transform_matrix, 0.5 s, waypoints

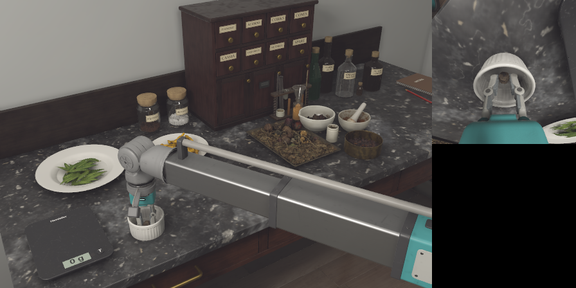R 318 877 30, 0 0 -100, -25 97 0, 19. Camera -485 463 744, 84 24 -49, 26 -97 -3
matrix: -0.968 -0.250 0.002 0.318 -0.250 0.968 0.003 0.877 -0.003 0.002 -1.000 0.030; gripper: 0.019

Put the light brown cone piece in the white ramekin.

matrix: -0.970 -0.243 0.005 0.318 -0.243 0.970 0.002 0.877 -0.005 0.001 -1.000 0.032; gripper: 0.034
